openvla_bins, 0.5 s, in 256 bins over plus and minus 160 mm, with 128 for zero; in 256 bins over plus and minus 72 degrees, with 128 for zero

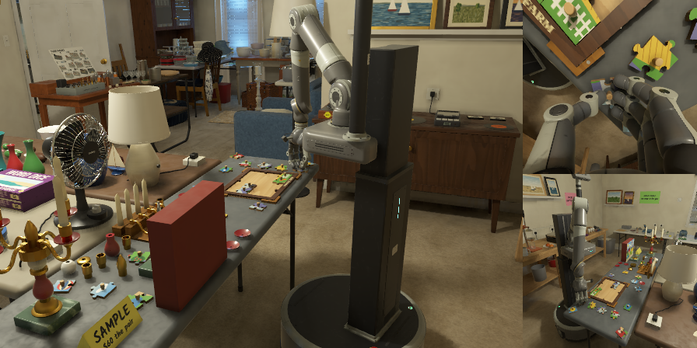R 186 -47 2143, 2 94 34, -46 -30 84, 9, tips 0 -18 175, 30 14 177, 0 14 178, -30 14 177. Base. Camera 722, -2 -94 -34

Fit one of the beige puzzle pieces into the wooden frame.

117 102 110 127 115 124 0 128 128 128 128 128 128 128 127 127 128 128 128 128 128 128
